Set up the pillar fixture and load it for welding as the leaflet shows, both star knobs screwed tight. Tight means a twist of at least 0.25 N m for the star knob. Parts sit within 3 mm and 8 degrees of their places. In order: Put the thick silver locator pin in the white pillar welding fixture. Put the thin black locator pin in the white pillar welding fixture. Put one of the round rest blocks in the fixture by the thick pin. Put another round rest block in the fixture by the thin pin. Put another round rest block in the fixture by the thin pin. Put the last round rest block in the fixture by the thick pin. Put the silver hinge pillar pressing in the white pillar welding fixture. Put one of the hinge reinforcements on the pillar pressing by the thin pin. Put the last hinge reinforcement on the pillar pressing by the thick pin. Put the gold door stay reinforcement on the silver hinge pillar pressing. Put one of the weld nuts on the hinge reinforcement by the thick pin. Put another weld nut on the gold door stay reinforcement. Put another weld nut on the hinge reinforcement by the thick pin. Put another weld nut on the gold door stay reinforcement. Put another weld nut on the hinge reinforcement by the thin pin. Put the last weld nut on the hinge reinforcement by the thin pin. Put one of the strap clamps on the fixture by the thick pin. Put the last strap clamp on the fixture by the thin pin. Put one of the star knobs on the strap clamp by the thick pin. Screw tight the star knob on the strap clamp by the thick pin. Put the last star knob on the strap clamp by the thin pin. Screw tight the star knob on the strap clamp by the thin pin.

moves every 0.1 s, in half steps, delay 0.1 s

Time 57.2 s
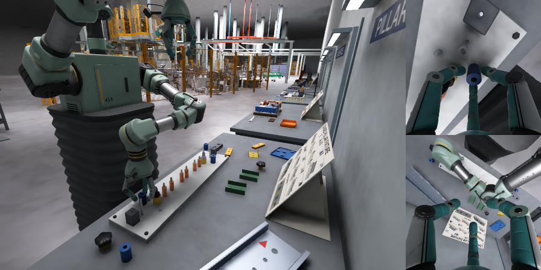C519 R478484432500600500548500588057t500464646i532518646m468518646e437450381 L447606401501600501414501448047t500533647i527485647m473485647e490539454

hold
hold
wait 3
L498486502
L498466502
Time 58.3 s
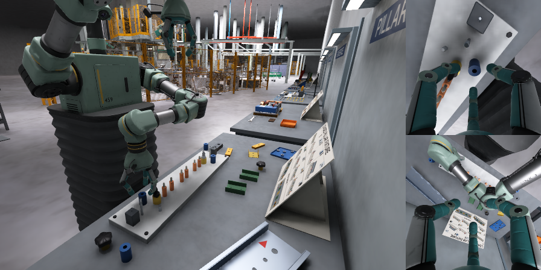C519 R478484432500600500548500588057t500464646i532518646m468518646e437450381 L448594401501600501415501447058t500536647i532482647m468481647e493531454

R494508494500492500500 L606432557500468500500e573464588
R490526477500478500500 L629452570500462500500
R480552450500458500500 L638468575500460500500
R470580423500438500500 L642474576500458500500
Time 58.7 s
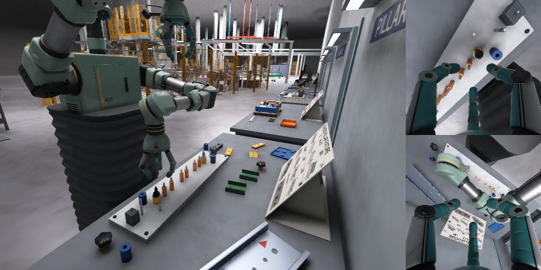C519 R477488429500600500539500592057t500464646i532518646m468518646e437453377 L467585411500600500427500432058t500536647i532482647m468481647e505525470

R462602401500422500500 L641478573500458500500
R457614390500414500500 L637480571500460500500
R455618388500410500500 L619494562500466500500
R455618390500410500500 L589512547500474500500
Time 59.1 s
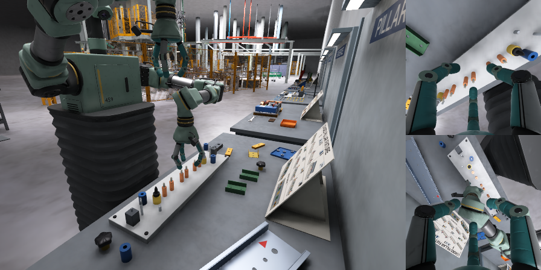C519 R471508409500600500488500599057t500464646i532518646m468518646e431465357 L492583424500600500446500416058t500536647i532482647m468481647e513522489

R457618390500410500500 L554524530500484500500
R457620390500410500500 L525520516
R457620388500410500500
R455620388500410500500
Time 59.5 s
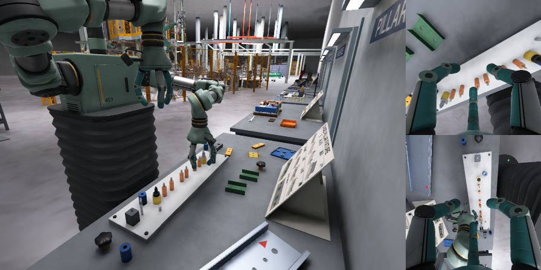C519 R465526393500600501446500584057t500464646i532518646m468518646e419478341 L498586427499600500450500413058t500536647i532482647m468481647e513523495

R457618388498410500500
R457618390498410500500
R458618392498410500500
R458618392500408500500
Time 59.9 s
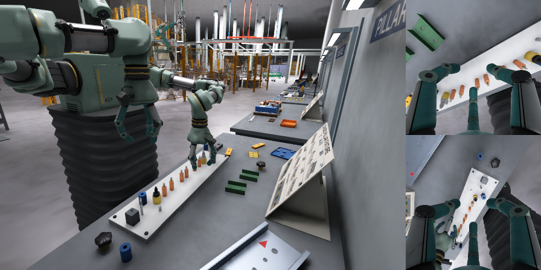C519 R457549372500600500409500541057t500464646i532518646m468518646e403488330 L497586427500600500450500413058t500536647i532482647m468481647e513523495

R460622396500412500500
R462628403500420498500
R466640417498432498500
R473648434498446498500
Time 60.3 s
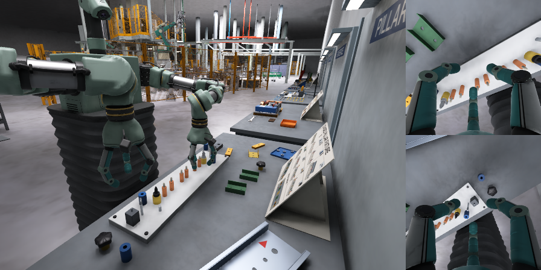C519 R452568357500600501400500502057t500464646i532518646m468518646e390499325 L497586427500600500450500413058t500536647i532482647m468481647e513523495

R482650454498460500500
R488640471498472500500
R493618485
R496588494500492498500
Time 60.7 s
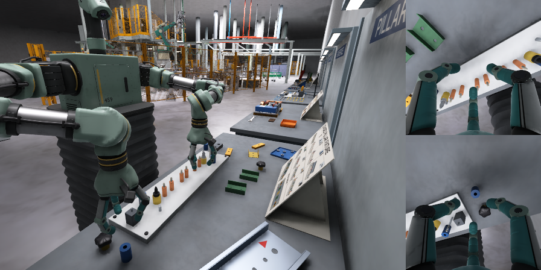C519 R450594350499600500402499481057t500464646i532518646m468518646e388510325 L497586427500600500450500413058t500536647i532482647m468481647e513523495

R498556500
R498534502
R498518504
R500506504498500500500
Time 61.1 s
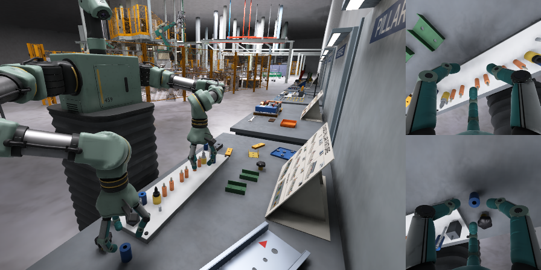C519 R449600350500600501402500481057t500464646i532518646m468518646e389515325 L497586427500600500450500413058t500536647i532482647m468481647e513523495

R500500504
hold
hold
hold
hold
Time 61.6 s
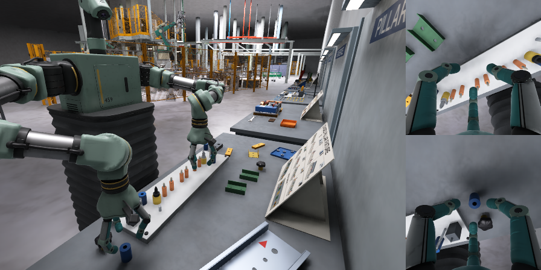C519 R450601350500600500402500481057t500464646i532518646m468518646e389515325 L497586427500600500450500413058t500536647i532482647m468481647e513523495

hold
hold
hold
R502496504
R502496506
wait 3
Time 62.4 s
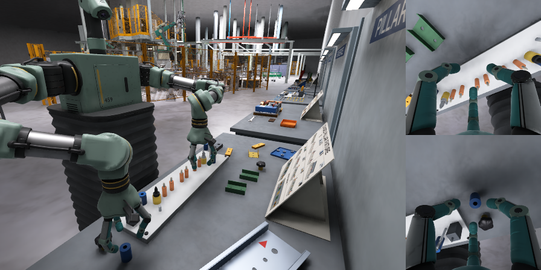C519 R450600351500600500402500481057t500464646i532518646m468518646e389515325 L497586427500600500450500413058t500536647i532482647m468481647e513523495

R498510500t500501500i499499500m501499500
R496524498t500504500i496498500m504498500
R494536496
R496538498t500504500i496498500m504498500
R498538502t500504500i496498500m504498500
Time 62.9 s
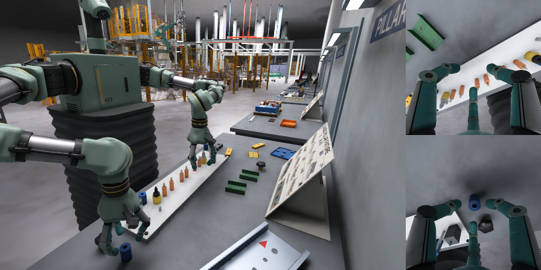C519 R449605350500600500402500481048t500468646i528516646m472516646e389518326 L497586427500600500450500413058t500536647i532482647m468481647e513523495

R500536504t500504500i496498500m504498500
R500524504t500504500i496498500m504498500
Rt500504500i496498500m504498500
Rt500504500i496498500m504498500
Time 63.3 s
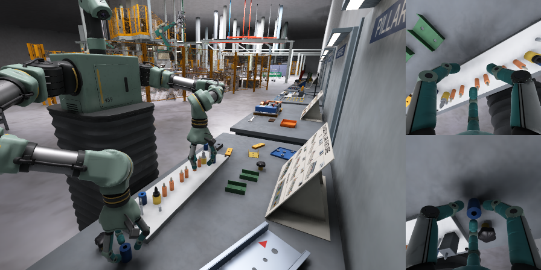C519 R449611350500600500402500481038t500473646i523514646m477514646e390521326 L497586427500600500450500413058t500536647i532482647m468481647e513523495

R498498502t500504500i496498500m504498500
Rt500504500i496498500m504497500
Rt500504500i496497500m504497500
Rt500504500i496497500m504497500
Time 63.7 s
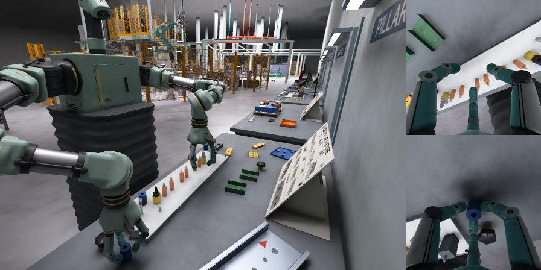C519 R449611350500600500402500481028t500478646i519511647m481511647e390521326 L497586427500600500450500413058t500536647i532482647m468481647e513523495

R500498504t500504500i496497500m504498500
Rt500499500i500500499m504498500
Rt500502499i495497498m504498498
Rt500508497i489494495m510494495
Rt500511495i485491492m514492492
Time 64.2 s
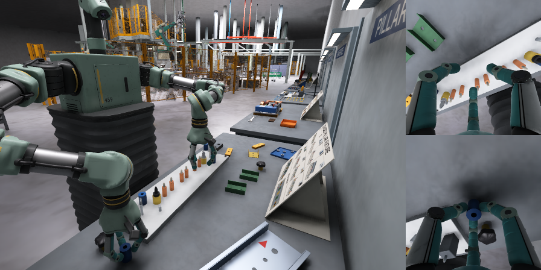C519 R449611350500600500402500481023t500480646i517510646m484509646e390521326 L497586427500600500450500413058t500536647i532482647m468481647e513523495

Rt500508496i488494494m511494494
hold
R498482502t500507497 L506488498500498500500e498502494
R498458502 L519474491
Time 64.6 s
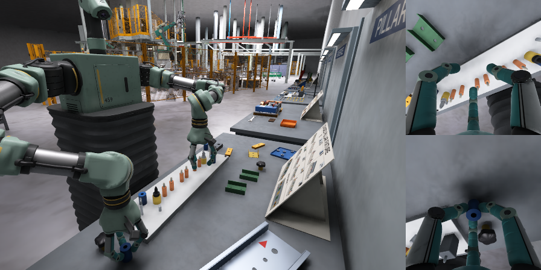C519 R449611350500600500402500481022t500481646i517510646m484508646e390521326 L497586427500600500450500413058t500536647i532482647m468481647e513523495

R500420504 L546468476500496500500
R503382510500496500500 L580474456498492498500
R510366531500486500500t500508497i488493494m512496494e506428494 L592494449498492498500
R521370560500470500500t500510496i486492493m514495493e536428503 L580518458498492500500
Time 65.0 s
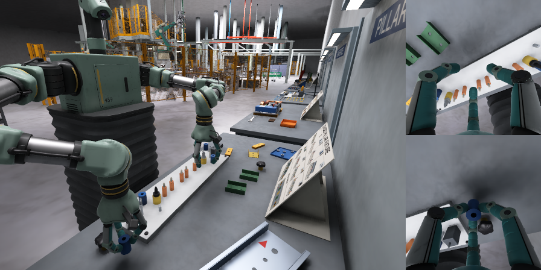C519 R450598351500600500402500480022t500481646i517510646m484508646e388513325 L506582422500600500453500412058t500536647i532482647m468481647e513520491

R534402599500454502500t500511495i485491492m515494492 L552526476
R546442632500438502500t500511495i484490491m516493492 L525520492
R552476653500426502500
R555496661500422500500m515493492 L500502504500500498500
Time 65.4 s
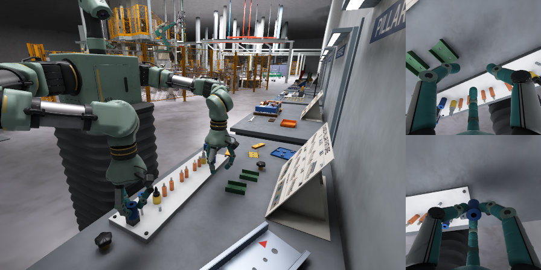C519 R455583366500600500411500455021t500481646i517509646m485508646e403505328 L515585417499600500455500411058t500536647i532482647m468481647e512522488

R549520642500430500500
R537556609500448498500 L498498502
R521576566500468500500
R509574533
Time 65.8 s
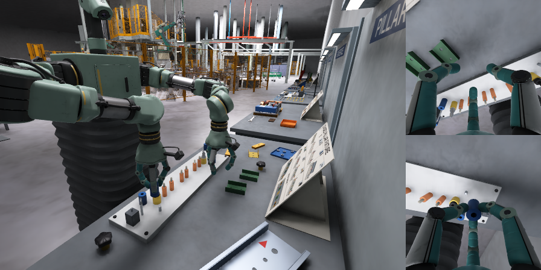C519 R463588388500600499434499425021t500481646i517509646m485508646e421510338 L515586417500600500455500411058t500536647i532482647m468481647e512522487

R501552512
R500532504502498498500
R498516502
R498506502
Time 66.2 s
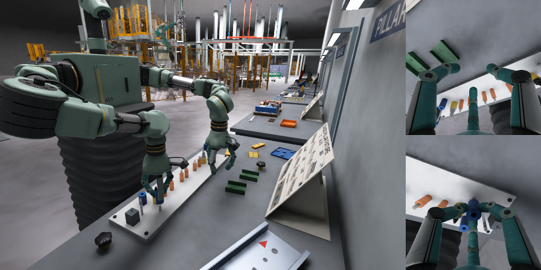C519 R464598391500600500437500422021t500481646i517509646m485508646e423515339 L515586417500600500455500411058t500536647i532482647m468481647e512521487

hold
hold
hold
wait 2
Ri483491491m515494492
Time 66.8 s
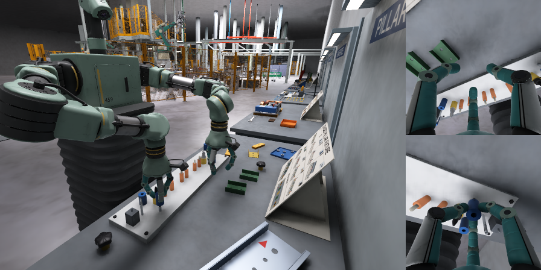C519 R464598391500600500437500422021t500481646i517509646m485508646e423515339 L515586417500600500455500411058t500536647i532482647m468481647e512522487

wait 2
R498498502498500500500
R498502502
R496508502
R496510502498500500500
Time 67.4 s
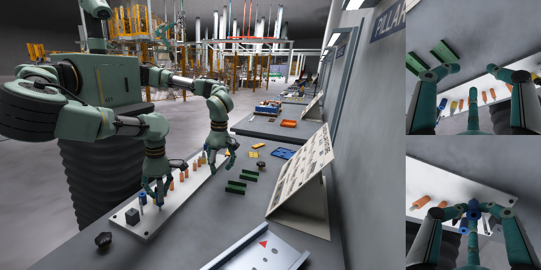C519 R464599391500600500437500422021t500481646i517510646m485508646e423516339 L515586417500600500455500411058t500536647i532482647m468481647e512522487

R496512500
R498510500498500498500
R498510500
R498510502
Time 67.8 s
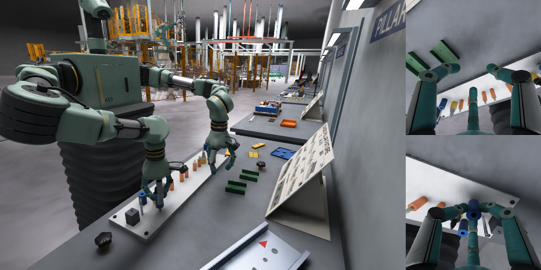C519 R464601390500600499437499422021t500481646i517510646m485508646e423517339 L515586417500600500455500411058t500536647i532482647m468481647e512522487

R498510502m515495492
R498510502
R500510502
R498510502
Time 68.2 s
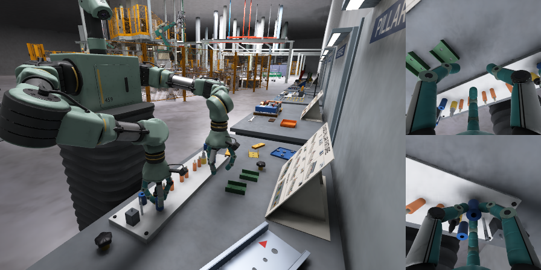C519 R464604390501600499437500422021t500481646i517510646m485509646e423519340 L515586417500600500455500411058t500536647i532482647m468481647e512522487

R498510502
R498510502
R498508502
hold
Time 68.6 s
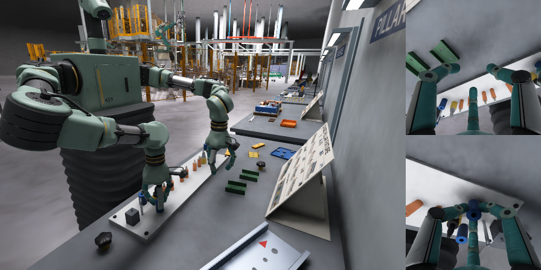C519 R464606390501600499437500422021t500481646i517510646m485509646e423520340 L515586417500600500455500411058t500536647i532482647m468481647e512522487

hold
R498502502t500508497i487493493m512496495
Rt500503499i495497498m504499499
Rt500499500i501500500m499500500
R498500502t500498500i502501500m498501500
Rt500497500i502501500m497502500
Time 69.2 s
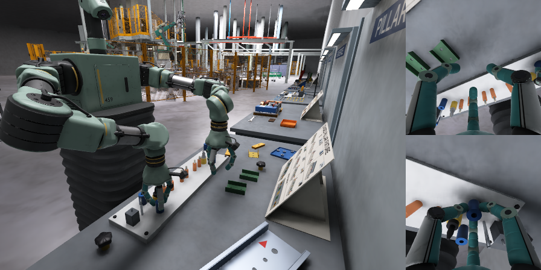C519 R464606390501600499437500422025t500480646i519511646m483509646e423520340 L515586417500600500455500411058t500536647i532482647m468481647e512522487

Rt500496500i503502500m497502500
Rt500487500i510506500m489507500
Rt500480500i517510500m482510500
Rt500475500i522513500m477513500
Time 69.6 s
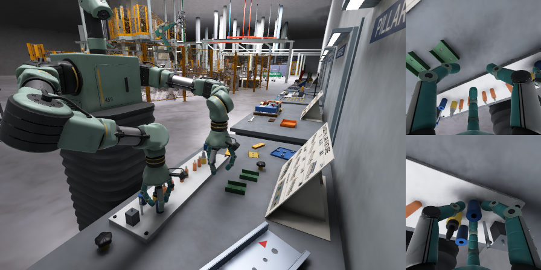C519 R464606390501600499437500422057t500462646i531518647m470518646e423520340 L515586417500600500455500411058t500536647i532482647m468481647e512522487

hold
Rt500491501m490506500
hold
hold
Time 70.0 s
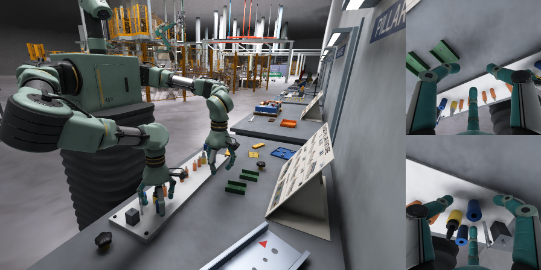C519 R464606390501600499437500422085t500449647i544525646m456525646e423520340 L515586417500600500455500411058t500536647i532482647m468481647e512522487

hold
R498494502
R498476502
R496456500
R487432487500506500500
R470420470500514500500
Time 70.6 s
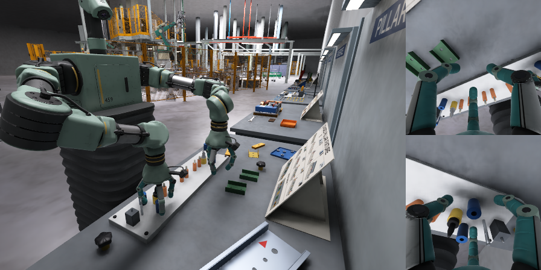C519 R463601390501600499437500422086t500449647i544525646m456525646e422517339 L515586417500600500455500411058t500536647i532482647m468481647e512522487

R442416441500526500500
R418422415502536502500
R404430400502542502500
R404440398502542502500
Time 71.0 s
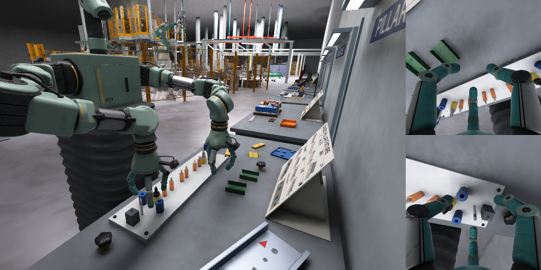C519 R455590380501600499427500432086t500449647i544525646m456525646e406508330 L515586417500600500455500411058t500536647i532482647m468481647e512522488

R422468420500534502500
R444498443500524502500
R470512472500514502500
R487510489
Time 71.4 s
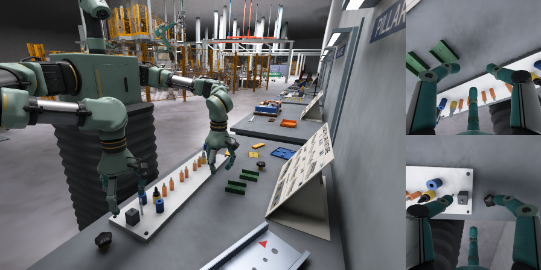C519 R442585367500600500415500447086t500449647i544525646m456525646e389507325 L515586417500600500455500411058t500536647i532482647m468481647e512522487

hold
hold
hold
B500500501
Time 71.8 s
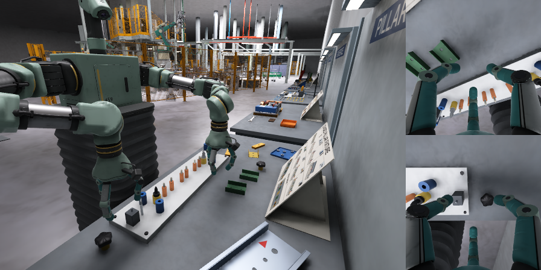C519 R441586366500600500414500449086t500449647i544525646m456525646e388507325 L515586417500600500455500411058t500536647i532482647m468481647e512522487

B499500508
B496499522
B493498540
R500496506 B490497555
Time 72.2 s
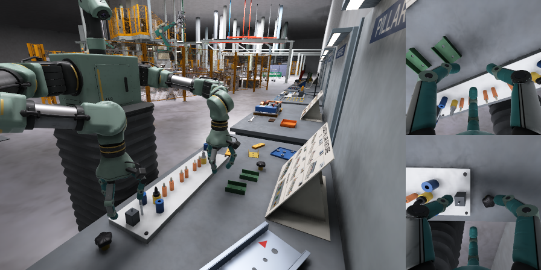C519 R446586369499600500417500444086t500449647i544525646m456525646e394507325 L516586424500600500460500408058t500536647i532482647m468481647e509522494

B489496566
B487496574
B487496577
B487496576
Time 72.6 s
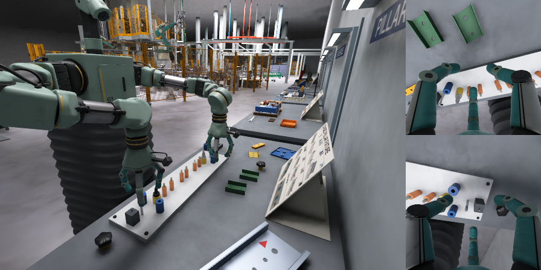C519 R458586383500600500430500429086t500449647i544525646m456525646e417507330 L517586450500600500479500402058t500536647i532482647m468481647e497521518

B488496569
B490497560
B492498546
B495498530
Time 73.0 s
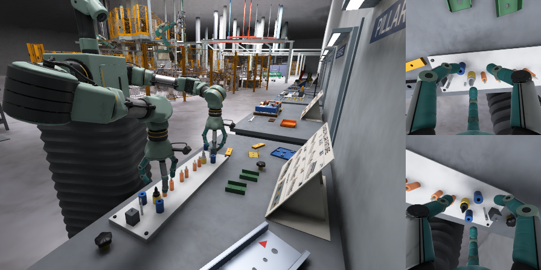C519 R468586397500600500443499418086t500449647i544525646m456525646e436507337 L513586474500600500497500400058t500536647i532482647m468481647e483522536

B498499514
B500499512
B501497523
B501495541
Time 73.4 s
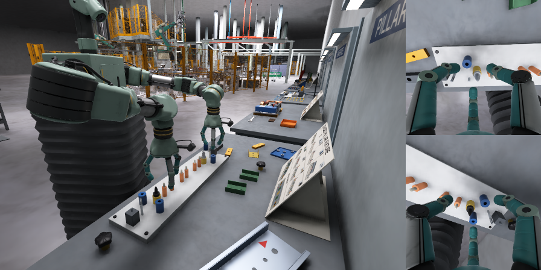C519 R472586401500600500448500415086t500449647i544525646m456525646e442507339 L513586480500600500502500400058t500536647i532482647m468481647e479522540

B501493556
B501492568
B502491574
B502491576
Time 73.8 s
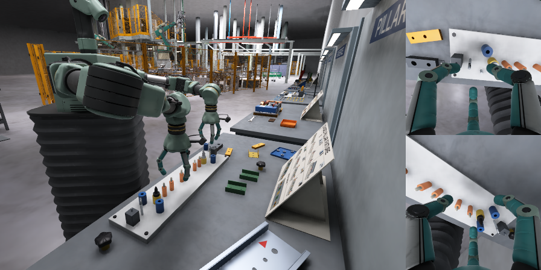C519 R481586414500600500462500407086t500449647i544525646m456525646e464507349 L509586499500600500518500402058t500536647i532482647m468481647e465522554

B502492573
B501492567
B501494555
B501495541
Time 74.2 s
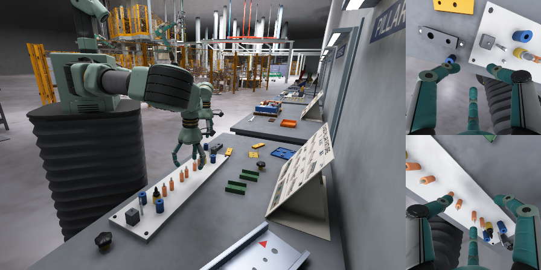C519 R490586431500600500480499402086t500449647i544525646m456525646e484507364 L502586520500600500536500407058t500536647i532482647m468481647e448522565

B501497523
hold
hold
hold
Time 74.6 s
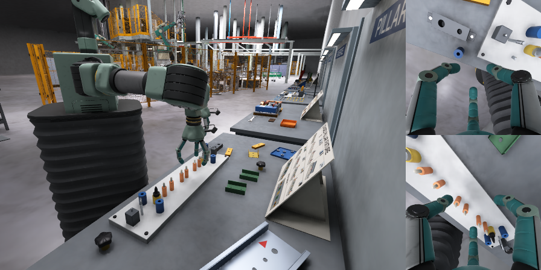C519 R492586435500600500484500401086t500449647i544525646m456525646e489507368 L500586524500600500540500408058t500536647i532482647m468481647e444522567

hold
hold
L505506516500502500500
L514516531
L524542550500506500500
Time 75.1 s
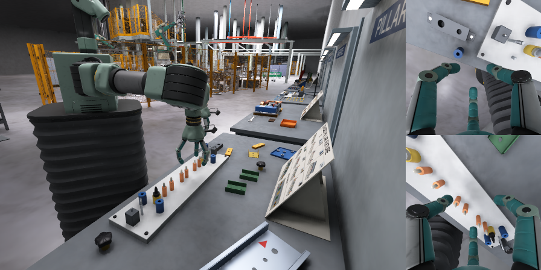C519 R492586435500600500484500401086t500449647i544525646m456525646e489507367 L501587525500600500539500408058t500536647i532482647m468481647e444522567

L529564559
L524568552500506500500
L517558537
L507538519
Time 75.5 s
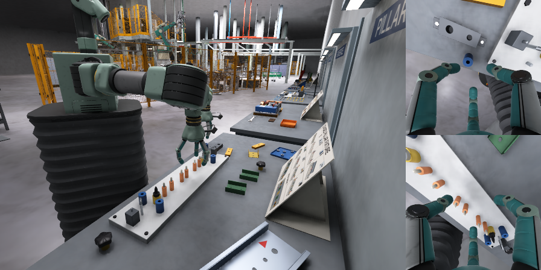C519 R492586435500600500484500401086t500449647i544525646m456525646e489507367 L505596533499600500537500407058t500536647i532482647m468481647e443527566

L501524508
hold
hold
hold
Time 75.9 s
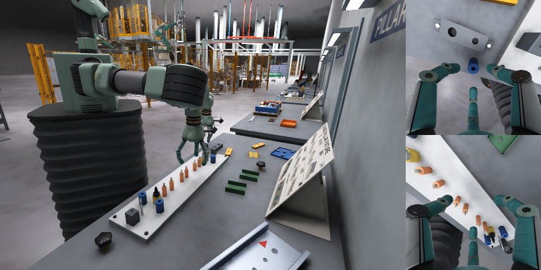C519 R492586434500600500484500401086t500449647i544525646m456525646e489507367 L506600535500600500536500407058t500536647i532482647m468481647e443529565

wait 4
L498512500t500494500i495503500m505503500
L498526500498500498500
L496538500t500494500i495503500m505503500
L496538502t500494500i495503500m505503500
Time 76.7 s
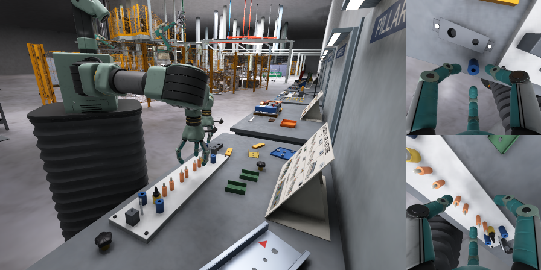C519 R492586434500600500484500401086t500449647i544525646m456525646e489507367 L506603535500600500536500407048t500531647i528484647m472484647e443531565

L496538502t500495500i495503500m505503500
L496534502500500500500t500495500i495503500m505503500
L496526500t500495500i495503500m505503500
Lt500495500i495503500m505503500
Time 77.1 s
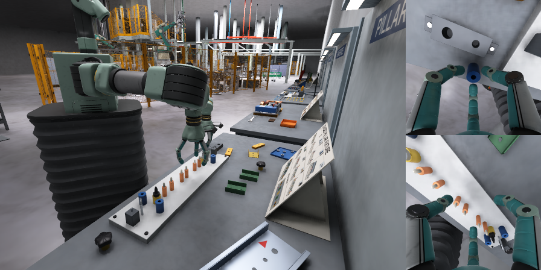C519 R492586435500600500484500401086t500449647i544525646m456525646e489507367 L506610535500600499536499407035t500525647i522487647m478487647e443534563

Lt500495500i495503500m505503500
Lt500495500i495503500m505503500
Lt500497500i495503500m505503500
Li498501499m502502499
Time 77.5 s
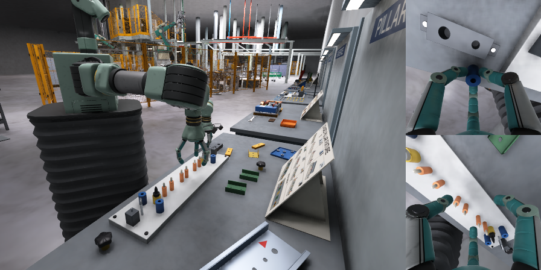C519 R492586434500600500484500401086t500449647i544525646m456525646e489507367 L506611535500600500536500407024t500520647i517490648m482490648e443535563

Lt500494497i492505496m508505496
Lt500489495i486508492m514508492
Lt500486493i482510490m518510490
hold
hold
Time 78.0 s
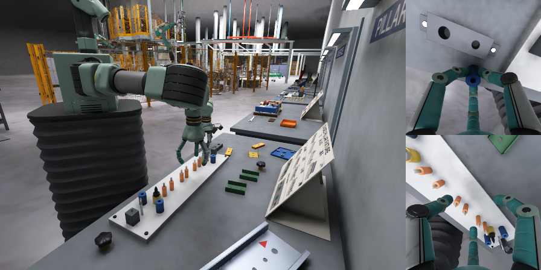C519 R492586435500600500484500401086t500449647i544525646m456525646e489507367 L506611535500600500536500407021t500518646i516491647m484491647e443535563

hold
hold
hold
L496494502
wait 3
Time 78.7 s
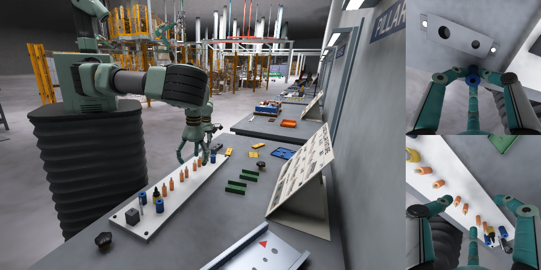C519 R492586435500600500484500401086t500449647i544525646m456525646e489507367 L506611535500600500536499407021t500518646i516491647m484491647e443535563

L498472502
L498442500
L496396496500498500500
L493368485500492500500e511430517
L486364455500478500500e516434505
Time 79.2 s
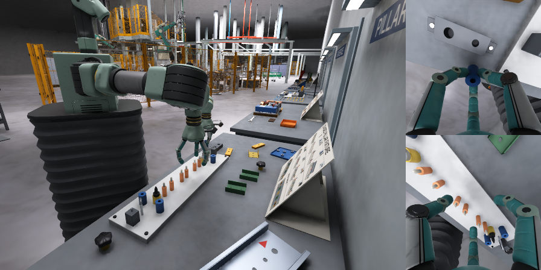C519 R492586435500600500484500401086t500449647i544525646m456525646e489507367 L506598534500600500537500407021t500518646i516491647m484491647e443527566

L479384416500462500500e524456482
L470426377500446500500e534482457
L466462351500434500500e539510433
L463488337500426502500i483511490m517508491
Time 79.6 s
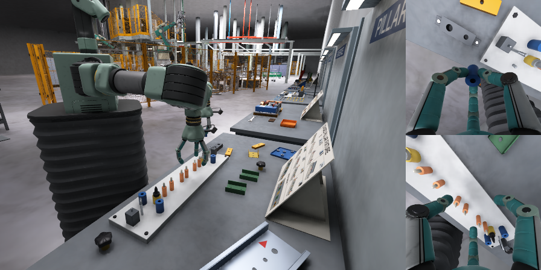C519 R491586435500600500484500401086t500449647i544525646m456525646e489507367 L503584521501600500556499417021t500518646i516491647m484491647e447522562

L463506337500424502500
L470536367500438500500
L475568406500456500500e516554431
L486576451498476500500e504550456
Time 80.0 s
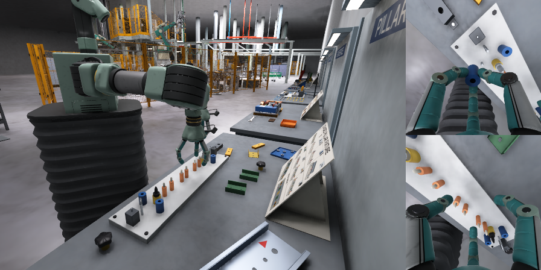C519 R492586434500600500484500401086t500449647i544525646m456525646e489507367 L497588494500600500585500447021t500518646i516491647m484490647e452529548

L492564479498488500500e498538476
L494542496
L496526502
L496512500
